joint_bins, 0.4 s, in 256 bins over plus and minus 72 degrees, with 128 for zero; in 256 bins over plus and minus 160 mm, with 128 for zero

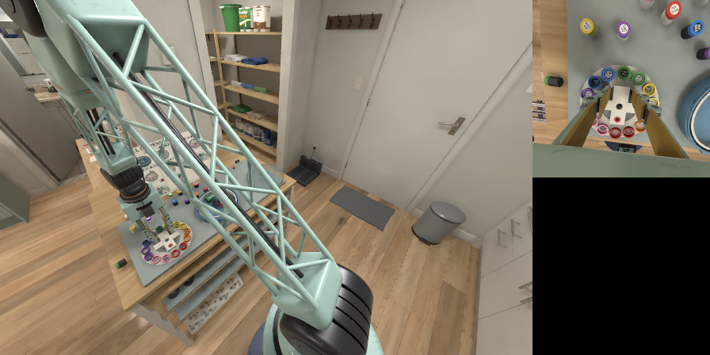R joints -14 40 116 0 24 12, 696 164 50, 0 0 -100, 3 -100 0, 54. Torso joints 166. Base. Camera 41 150 746, 55 -54 -64, -70 -71 0

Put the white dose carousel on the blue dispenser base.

128 128 128 128 128 128 51 128 128 128 128
